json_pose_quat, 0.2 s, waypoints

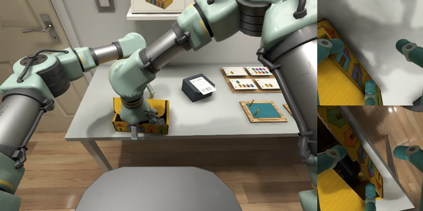R 407 72 94, 12 0 -99, -45 89 -6, 78, tips 0 -47 147, 40 23 146, -40 24 147. L 611 83 63, 5 0 -100, 100 -6 5, 85, tips 0 50 147, 44 -25 146, -44 -26 147. Base. Head 0 47. Camera 106 1 530, 68 0 -74, 0 -100 0
{"right": {"position": [0.407, 0.072, 0.094], "rotation": [0.058, -0.235, 0.970, -0.015], "gripper": 0.078, "thumb": [0.000, -0.047, 0.147], "index": [0.040, 0.023, 0.146], "middle": [-0.040, 0.024, 0.147]}, "left": {"position": [0.611, 0.083, 0.063], "rotation": [0.018, 0.728, 0.686, 0.018], "gripper": 0.085, "thumb": [0.000, 0.050, 0.147], "index": [0.044, -0.025, 0.146], "middle": [-0.044, -0.026, 0.147]}, "base": [0.000, 0.000, 0.000], "head": [0.000, 0.821]}

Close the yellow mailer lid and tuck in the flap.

{"right": {"position": [0.407, 0.071, 0.093], "rotation": [0.058, -0.234, 0.970, -0.015], "thumb": [0.000, -0.047, 0.146], "index": [0.041, 0.023, 0.146], "middle": [-0.041, 0.023, 0.147]}, "left": {"position": [0.600, 0.083, 0.102], "rotation": [-0.010, 0.728, 0.686, -0.008], "index": [0.044, -0.025, 0.147], "middle": [-0.043, -0.026, 0.147]}, "head": [-0.002, 0.821]}
